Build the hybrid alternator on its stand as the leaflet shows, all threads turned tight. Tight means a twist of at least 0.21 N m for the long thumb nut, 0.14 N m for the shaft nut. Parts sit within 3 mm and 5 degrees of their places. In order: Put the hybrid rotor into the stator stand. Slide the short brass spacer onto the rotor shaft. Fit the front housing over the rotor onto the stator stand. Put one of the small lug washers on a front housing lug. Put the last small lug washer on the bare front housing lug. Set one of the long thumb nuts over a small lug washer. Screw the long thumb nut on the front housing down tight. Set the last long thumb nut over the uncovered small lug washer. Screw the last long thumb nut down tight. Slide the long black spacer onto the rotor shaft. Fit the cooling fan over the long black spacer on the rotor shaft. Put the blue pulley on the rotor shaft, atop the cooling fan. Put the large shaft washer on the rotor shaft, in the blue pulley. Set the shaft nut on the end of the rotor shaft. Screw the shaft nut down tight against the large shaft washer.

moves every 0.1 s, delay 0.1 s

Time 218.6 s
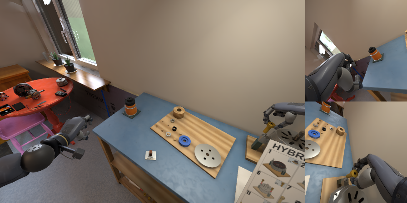C537 R632603344500600500459500591020t515528624i524563625m506562625r490543555l478542550e636559244 L424611341506582557492557418015t517475606i517432608m506456574r490460566l478461560e362569239

hold
hold
R500505503
R501509504500500501500
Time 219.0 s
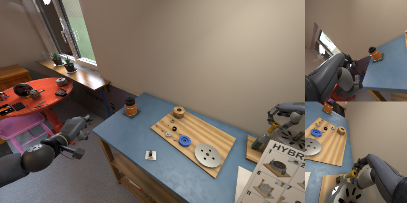C537 R635602343500600500457500590020t515528624i524563625m506562625r490543555l478542550e637558244 L424611341506582557492557418015t517475606i517432608m506456574r490460566l478461560e362569239

R501510503
R500508501
R499506500
R499505499
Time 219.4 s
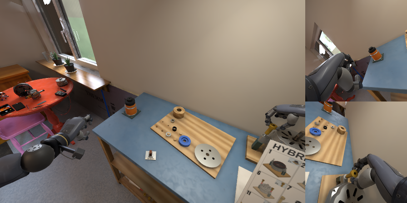C537 R635606344499600500457500590020t515528624i524563625m506562625r490543555l478542550e636558245 L424611341506582557492557418015t517475606i517432608m506456574r490460566l478461560e362569239

R500503500
R500501500
hold
hold
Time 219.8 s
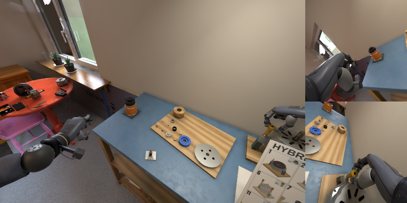C537 R635608344499600500457500590020t515528624i524563625m506562625r490543555l478542550e636558245 L424611341506582557492557418015t517475606i517432608m506456574r490460566l478461560e362569239

R500501499
R500503499500503500500
R500503500500517500500
R500501500499532500500e501505485 Le500499500
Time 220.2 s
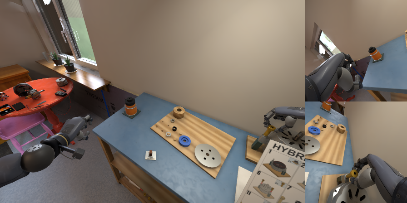C537 R635609344499600500462500592020t515528624i524563625m506562625r490543555l478542550e637558245 L424611341506582557492557418015t517475606i517432608m506456574r490460566l478461560e362569239

R500500499500538500500
R500500500500540500500
R500500500499541500500
R499500500499542500500
